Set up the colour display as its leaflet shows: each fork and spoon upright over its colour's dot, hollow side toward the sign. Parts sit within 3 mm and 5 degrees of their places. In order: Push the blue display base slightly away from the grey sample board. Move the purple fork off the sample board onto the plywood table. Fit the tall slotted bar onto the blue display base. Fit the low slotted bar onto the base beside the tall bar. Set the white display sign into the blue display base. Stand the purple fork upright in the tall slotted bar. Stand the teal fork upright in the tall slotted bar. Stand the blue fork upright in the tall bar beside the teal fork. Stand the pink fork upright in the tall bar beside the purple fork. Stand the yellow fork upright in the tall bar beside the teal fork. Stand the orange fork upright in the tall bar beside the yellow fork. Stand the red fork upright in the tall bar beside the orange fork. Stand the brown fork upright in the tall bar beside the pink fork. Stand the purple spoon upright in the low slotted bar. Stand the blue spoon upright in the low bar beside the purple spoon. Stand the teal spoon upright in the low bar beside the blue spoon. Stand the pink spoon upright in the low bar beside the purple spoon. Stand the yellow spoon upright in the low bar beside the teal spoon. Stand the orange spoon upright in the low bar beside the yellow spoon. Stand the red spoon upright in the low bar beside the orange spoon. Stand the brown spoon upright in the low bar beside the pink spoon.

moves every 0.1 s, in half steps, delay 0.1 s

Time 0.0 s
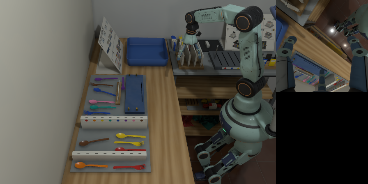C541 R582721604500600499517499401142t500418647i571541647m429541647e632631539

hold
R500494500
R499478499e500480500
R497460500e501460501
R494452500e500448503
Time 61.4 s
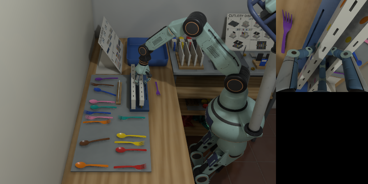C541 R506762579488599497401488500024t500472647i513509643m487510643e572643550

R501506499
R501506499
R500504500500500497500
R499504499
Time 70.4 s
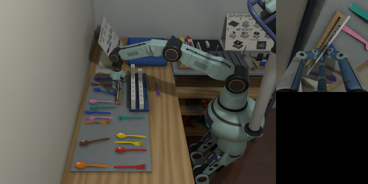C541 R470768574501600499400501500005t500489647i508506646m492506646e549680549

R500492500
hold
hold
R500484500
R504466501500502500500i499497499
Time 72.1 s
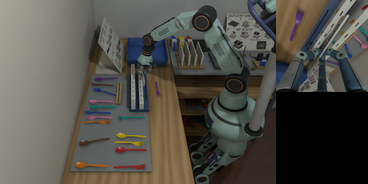C541 R509744582483599500402483489004t500489647i508505646m492505646e582633546

R561540497500508492500
R537538493
R503538491496504502500i499498499m501497499
R477538489495502506500
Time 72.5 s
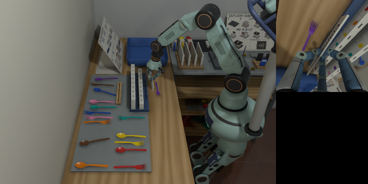C541 R525755581488599502401489495004t500489647i508505646m492505646e585632547

R462540491496500510500
R459540494498500511500
R472538495
R489530498
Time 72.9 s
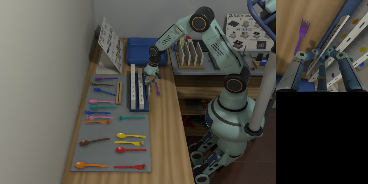C541 R518763580482598499402482497004t500489647i508505646m492505646e579637549

R497518500
hold
hold
hold
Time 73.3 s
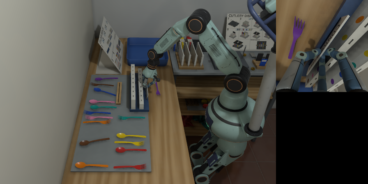C541 R517767580482598499402482497004t500489647i508505646m492505646e576640550

hold
R501502499499500501500
R501506499497502500500
R503508500
R500508500
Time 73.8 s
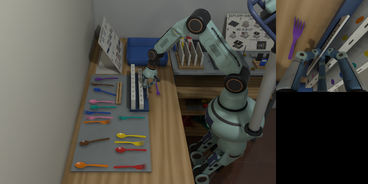C541 R517768579481598498402481497004t500489647i508505646m492505646e576640551

R499506501
R499506501
R497506500500500503500
R499506499499500510500
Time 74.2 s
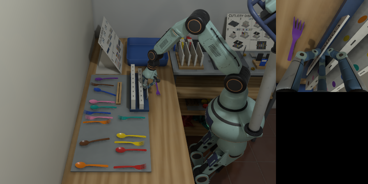C541 R517770580482598498402481498004t500489647i508505646m492505646e575641551

R500504500499500510500
R501500501500500506500
hold
Rm502498499
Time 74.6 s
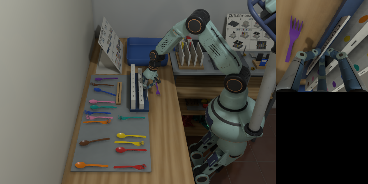C541 R517770580476597498403476498004t500489647i508505646m492505646e576641552

hold
hold
R500496500
R500492500
